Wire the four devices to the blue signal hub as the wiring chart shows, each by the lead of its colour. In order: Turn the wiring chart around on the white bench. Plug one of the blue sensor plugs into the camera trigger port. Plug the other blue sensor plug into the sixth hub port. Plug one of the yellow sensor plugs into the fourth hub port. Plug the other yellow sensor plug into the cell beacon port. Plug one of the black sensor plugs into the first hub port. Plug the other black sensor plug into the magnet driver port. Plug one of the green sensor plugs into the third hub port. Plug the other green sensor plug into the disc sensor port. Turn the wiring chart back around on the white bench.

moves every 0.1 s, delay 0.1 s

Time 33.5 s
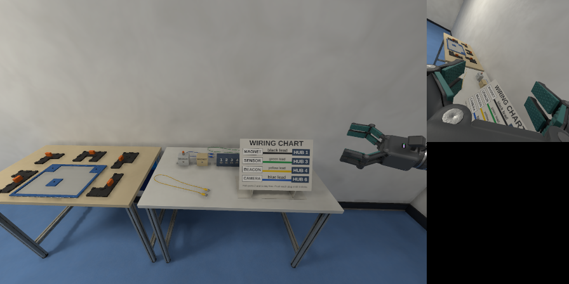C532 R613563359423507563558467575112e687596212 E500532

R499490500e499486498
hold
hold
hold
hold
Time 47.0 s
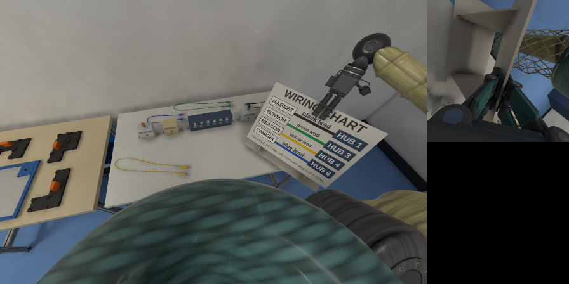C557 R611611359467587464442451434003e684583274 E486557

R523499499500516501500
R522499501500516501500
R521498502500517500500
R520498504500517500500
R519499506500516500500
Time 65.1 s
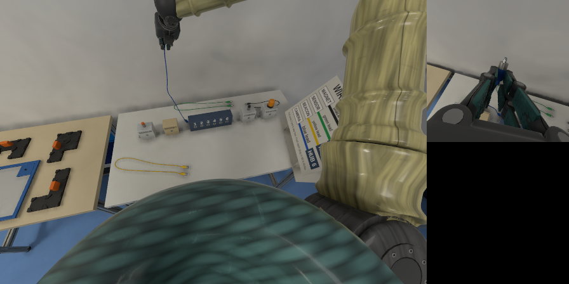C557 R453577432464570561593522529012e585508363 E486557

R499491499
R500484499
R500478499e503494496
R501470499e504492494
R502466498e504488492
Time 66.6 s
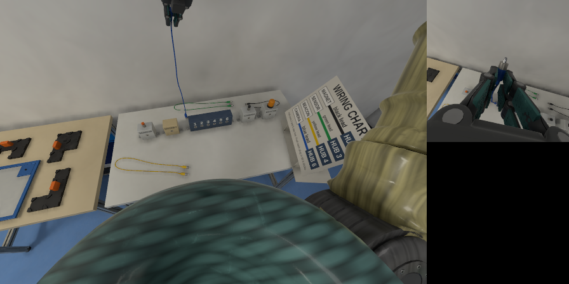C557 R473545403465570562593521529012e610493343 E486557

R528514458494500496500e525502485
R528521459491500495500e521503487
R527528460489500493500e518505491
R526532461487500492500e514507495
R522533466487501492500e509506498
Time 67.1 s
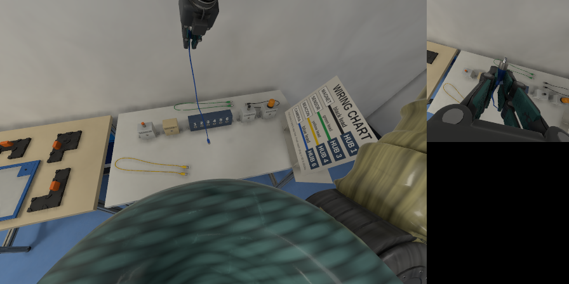C557 R487552382469577556594518527012e624495335 E486557

R518532473488501493500e505506501
R512529482490500494500e502507504
R507525489493500495500e499506506
R503521495495500497500
R500516499496500498500
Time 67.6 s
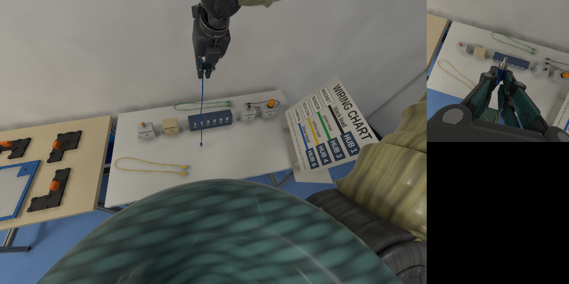C557 R497569368480590539596511524012e627498336 E486557

R499511500
R499507500499500499500
hold
hold
hold
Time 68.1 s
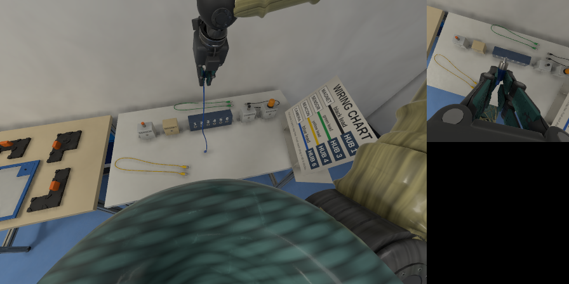C557 R497575367482592535597510523012e625499338 E486557

hold
hold
hold
R503500502
R507500506501500500500
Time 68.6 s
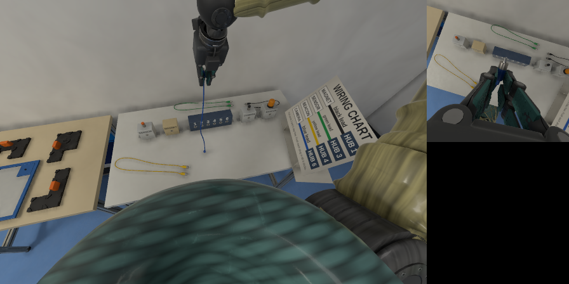C557 R497574367482592535597510523012e625499338 E486557

R514502512503501500500
R521504516505501499500
R528507520505501498500e524517493
R534510523505501498500e528522492
R540517525504501496500e530523490
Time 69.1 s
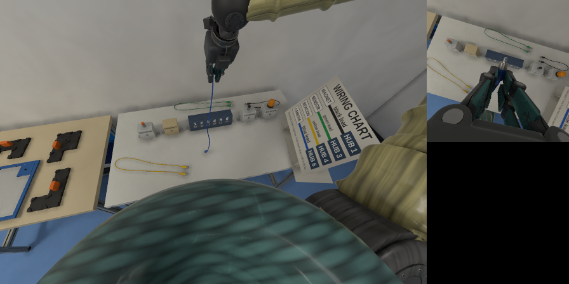C557 R506576375483590540597508523012e633504335 E486557

R543522526503501495500e529524489
R544529526503501495500e527529490
R544534526504502495500e527530490
R544541525505502495500e525532491
R543545523505502495500e523533491
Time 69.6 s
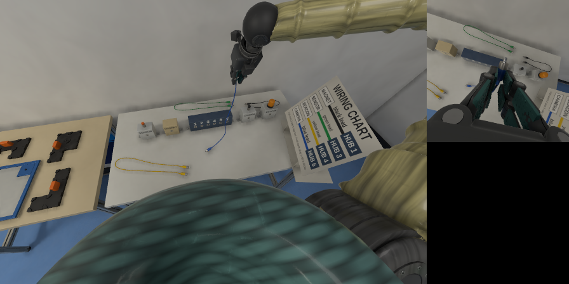C557 R530590389491588546598499521012e649519329 E486557

R538549520505501496500e520532492
R532552515504501497500e516532495
R525554510
R520556505
R517557502
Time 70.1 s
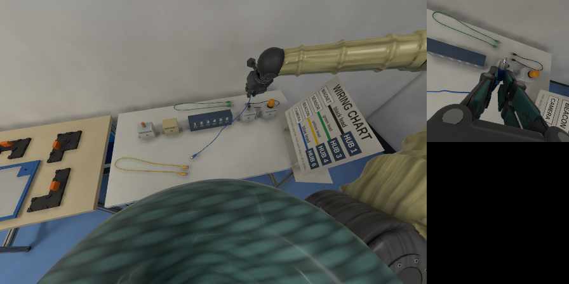C557 R549617399497586552598492519012e659536326 E486557

R515557500e505525502
R514558500499500501500e504525503
R513558500e500523506
R513557500e499519507
R513557499499499501500e499520506
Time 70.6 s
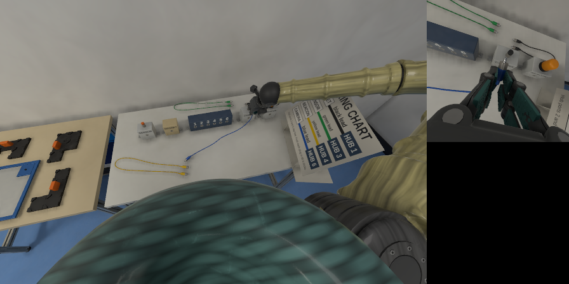C557 R558648400497586551598493519012e660549328 E486557

R512553499e497520507
R512548499e497518507
R510539500e496515507
R507529499
R504519499
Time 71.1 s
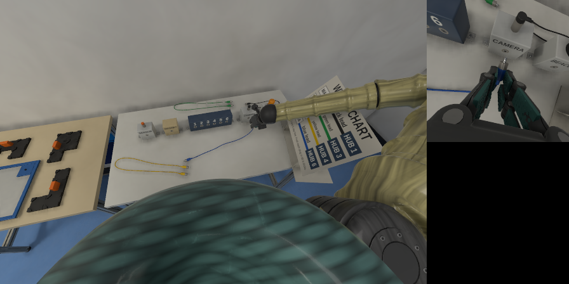C557 R565675400496586550598493520012e659558332 E486557

R502511499
R500505500
hold
hold
hold
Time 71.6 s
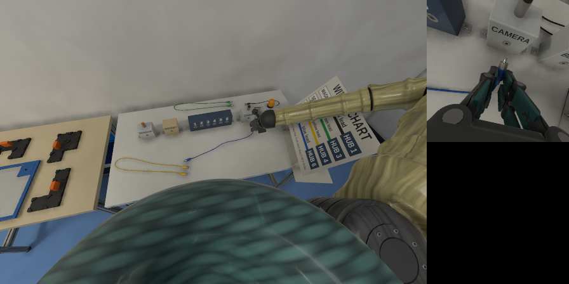C557 R566682399495586550598494520012e658560333 E486557

hold
hold
R499499499
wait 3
R499500502497500500500
R499501504493500499500
R498501506488500498500
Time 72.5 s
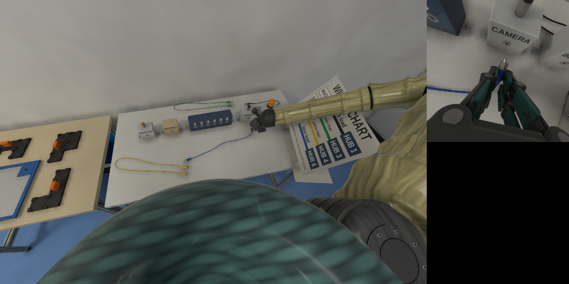C557 R566682400495588548598494520012e657560334 E486557

R497501507485500498500e482482518
R497501508483500498500
R498501509483500498500
R498500509483500498500
R497500509484500498500
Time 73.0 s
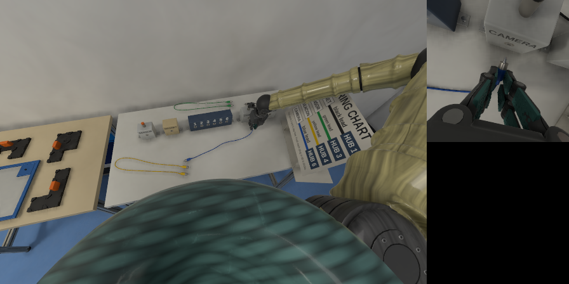C557 R565682404498598521598497521012e647550343 E486557

R497500508486500499500
R497501508488500499500
R498500507493500499500
R498500507497500499500
R498500506
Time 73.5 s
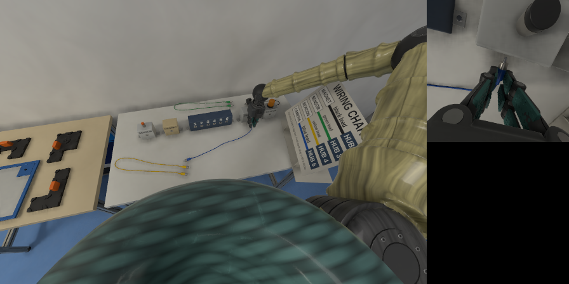C557 R564683408500600501598500522012e637547352 E486557

R498499506e500504501
R498499506e500504501
R498499507e498501502
R496500509
R496499511
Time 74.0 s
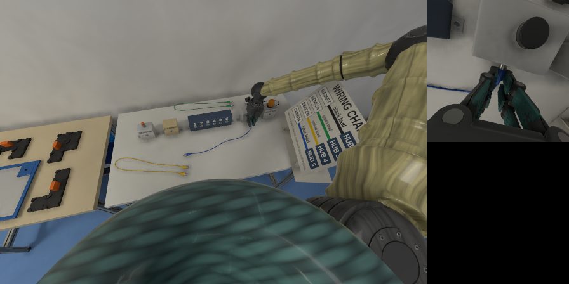C557 R564683411501600500598499521012e635549354 E486557

R496499511
R496500509
R496500509
hold
R497500507
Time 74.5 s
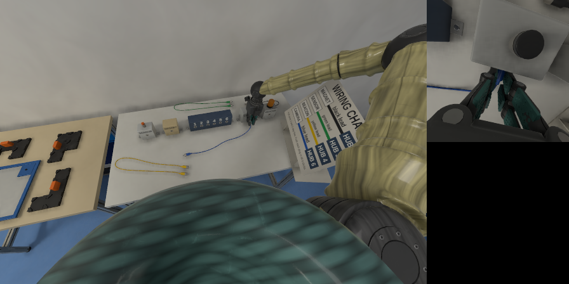C557 R563683413501600499598499521012e634549356 E486557

R497500504
R498500502
R498500500
hold
hold
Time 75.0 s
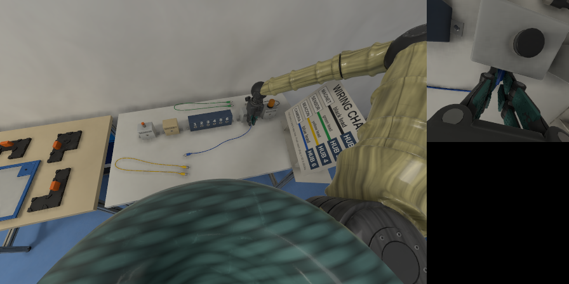C557 R564683412501600500598499521012e635549354 E486557

R497499499
R498499497
hold
hold
hold
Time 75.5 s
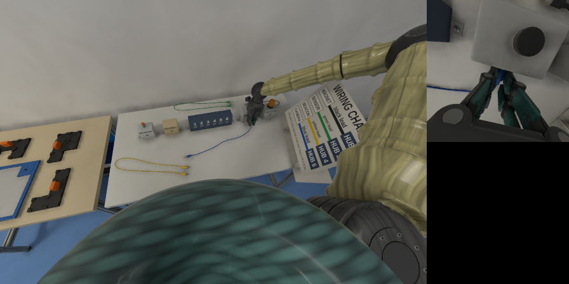C557 R564683412501600501598499521012e635548353 E486557

hold
R498499497
hold
hold
hold
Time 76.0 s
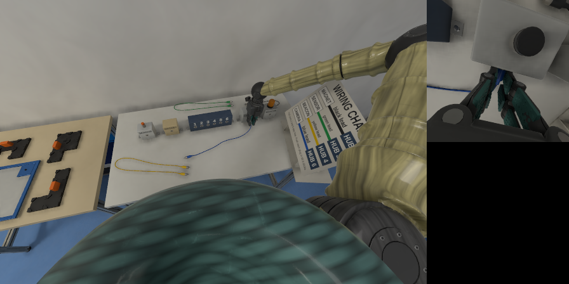C557 R564683412501600501598499521012e635548353 E486557

hold
hold
hold
hold
hold
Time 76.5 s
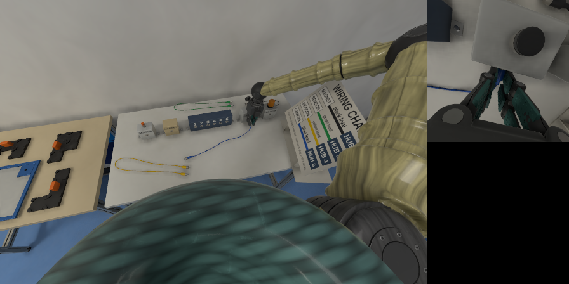C557 R564683412501600501598499521012e635548353 E486557

hold
hold
hold
hold
hold
